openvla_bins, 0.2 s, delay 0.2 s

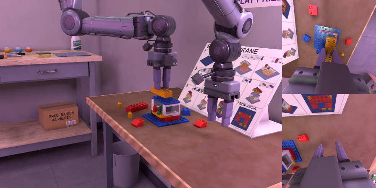R 236 77 786, -1 97 25, 55 21 -81, 43. L 74 -30 928, -1 97 25, -89 10 -44, 24. Base. Camera 332, 1 -97 -25

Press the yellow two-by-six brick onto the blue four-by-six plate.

128 128 128 128 128 128 117 128 128 128 128 128 128 44 128 128 128
